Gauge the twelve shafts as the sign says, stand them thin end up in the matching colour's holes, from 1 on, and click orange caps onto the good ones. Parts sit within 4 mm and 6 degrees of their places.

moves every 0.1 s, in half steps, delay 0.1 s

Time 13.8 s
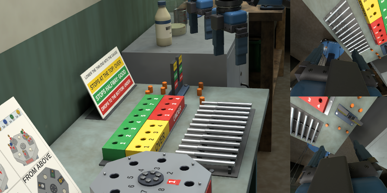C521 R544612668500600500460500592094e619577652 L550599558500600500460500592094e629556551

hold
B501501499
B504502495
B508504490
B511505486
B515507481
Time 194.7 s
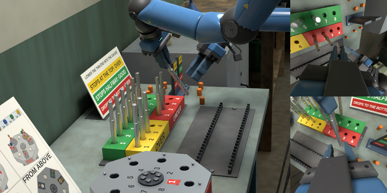C521 R531635627436575483479504598038e642583609 L508620623522591535561459568011e554570550

R515524564497536484500 L457490567488504534500
R513524563497534484500 L446488548488504534500
R513522563494534483500 L441490520489504531500
R515522563494536483500 L444492496489504531500
R515522563497536484500 L456496481492502526500
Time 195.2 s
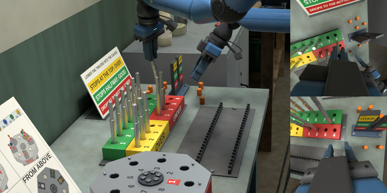C521 R535642646446584499514509599038e636585608 L495619635494597524572488568011e551562561

R517524562497534484500 L471500476494502519500
R515522563497534484500 L486500484
R515522563496536482500 L496498495499500503500
R515522564496536482500
R515524564495534485500 L500500500
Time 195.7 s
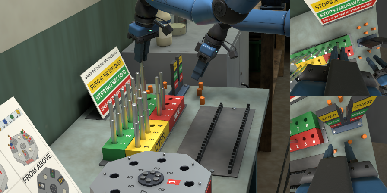C521 R538648663462592512547508588038e626587612 L489619632482596520574500568011e552564560

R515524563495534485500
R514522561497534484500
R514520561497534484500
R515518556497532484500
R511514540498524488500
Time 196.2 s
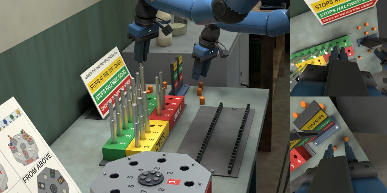C521 R542655680480597517573503568038e614588621 L489619632482596520574499568011e552564560

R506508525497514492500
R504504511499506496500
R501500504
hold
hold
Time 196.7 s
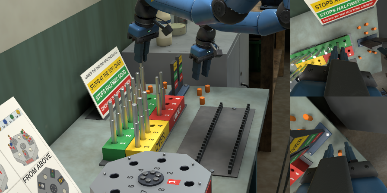C521 R544657685487598517579500561038e611587623 L489619632483596520574499568011e552564560

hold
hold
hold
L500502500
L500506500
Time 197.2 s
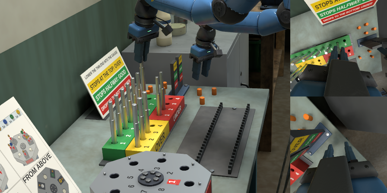C521 R544657685487598517579500561038e611587623 L489619632483596520574499568011e552564560

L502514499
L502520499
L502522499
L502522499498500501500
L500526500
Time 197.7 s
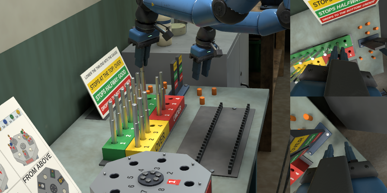C521 R544657685487598517579500561038e611587623 L489624632482596520574500568011e552563560

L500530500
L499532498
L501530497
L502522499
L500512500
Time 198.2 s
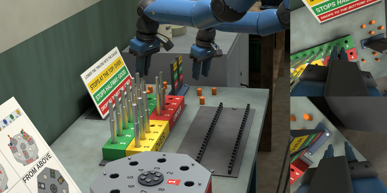C521 R544657685487598517579500561038e611587623 L489633632482597519574500568011e552562561

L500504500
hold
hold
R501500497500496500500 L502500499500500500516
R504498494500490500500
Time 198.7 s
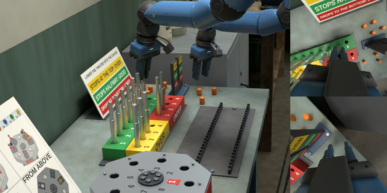C521 R544657685486598517578500563038e611587623 L489634632482596519574500568011e551562561

R509498489500480500500
R511500484500472500500
R510500480500466500500 L500492500
R512500479500464500500 L499478498
R512498479500464500500 L500458494
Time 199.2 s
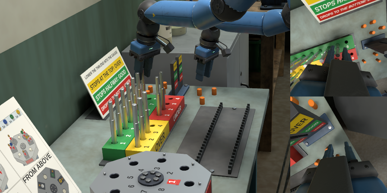C521 R546657680482598513560500580038e615588620 L489632632482597519574500568027e552563561

R512498479500464500500 L504446486501498502500
R512500479500466500500 L509452463503496501500
R512500479500466500500 L518470435503494501500
R512498479500466500500 L522486415501492504500
R513498481500468500500 L524494401501490504500
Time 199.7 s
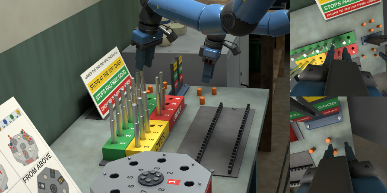C521 R550657675479598507530500595038e619588616 L493622619479596520571501571027e559573549

R509500484500476500500 L524498397503490503500
R506500492500486500500 L525500399503490503500
R503500497500494500500 L525500399503490503500
R502500499500498500500 L525498399501490504500
L525498399501490504500
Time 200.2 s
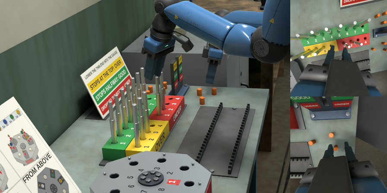C521 R551657673478598504517500598038e620587615 L499621591474594521564500577027e574584529

L525498399501490504500
L525500399503490503500
L526498401503490503500
L526498401501490504500
L524498401501490504500
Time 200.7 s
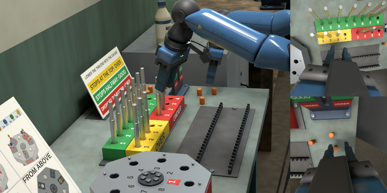C521 R551657673478598504517500598038e620587615 L506620563469593521556500583027e592588514

L523498404503490503500
L521498413501490504500
L516500435501494504500
L510500461501496502500
L502500482
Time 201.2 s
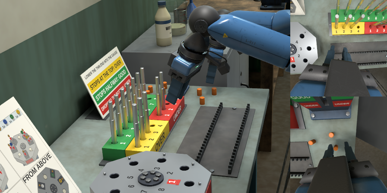C521 R551657673478598504517500598038e620587615 L512620543465591521550500587027e606587510

hold
L500500500
hold
hold
R503498495499504498500
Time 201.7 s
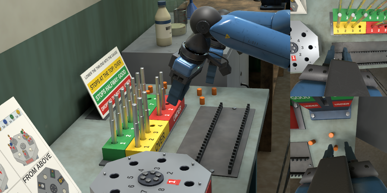C521 R551657673479598504518500598038e620587615 L512620543465591520550500587027e607587510

R506498492499508496500
R510500486497514492500
R513500481497518491500
R511500482497516492500
R507500489498510494500
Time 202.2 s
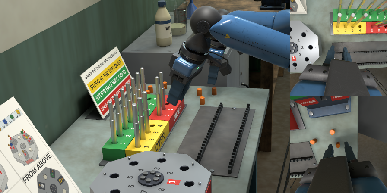C521 R554657669485599504530500595038e622587614 L511620543465591520550500587027e607587510

R504500494
hold
R500500500500502500500
hold
hold
